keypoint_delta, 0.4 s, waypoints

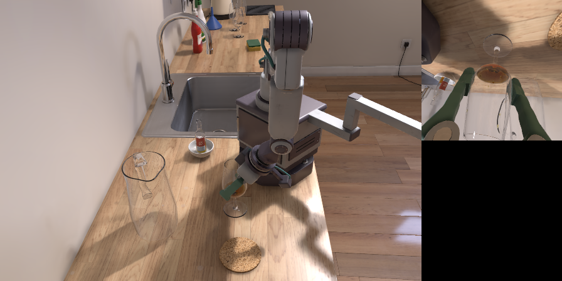R 21 624 682, -47 83 30, -55 -1 -83, 62. Camera 718, -4 58 82, 100 6 0

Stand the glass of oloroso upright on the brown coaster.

R508479480468499477503498469
